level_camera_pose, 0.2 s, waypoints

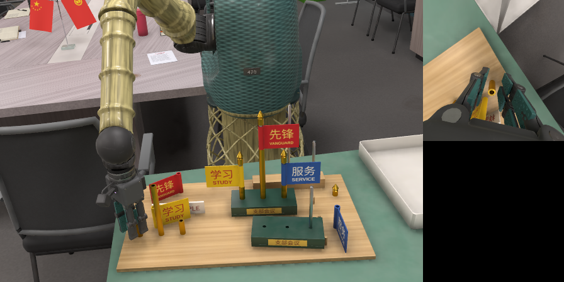R -255 712 888, 0 100 0, -66 0 75, 30. Base. Camera 765, -4 48 88, 100 8 0
R436678472500600500434500575030 B500500500

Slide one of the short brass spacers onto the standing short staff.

R436678472500600500434500575000
